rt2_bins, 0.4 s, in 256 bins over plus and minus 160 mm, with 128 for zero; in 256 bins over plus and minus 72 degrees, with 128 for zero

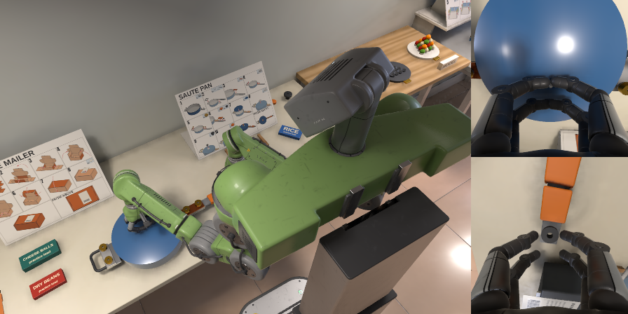R 469 25 877, -1 0 -100, 97 25 -1, 33, tips 19 -25 147, 18 24 146, -18 24 147, -18 -24 147. L 457 410 907, 4 0 -100, -7 100 0, 0, tips 20 9 132, 18 -7 131, -18 -5 129, -18 5 130. Base. Camera -282 394 2041, 58 -28 -77, -47 -88 -3

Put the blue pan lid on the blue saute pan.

0 128 128 128 128 128 128 210 128 133 128 128 125 128 128 122 128 128 134 128 128 128 128 128 128 128 255 128 128 128 128 128 128 128 128 128 128 128 128 128 128 128
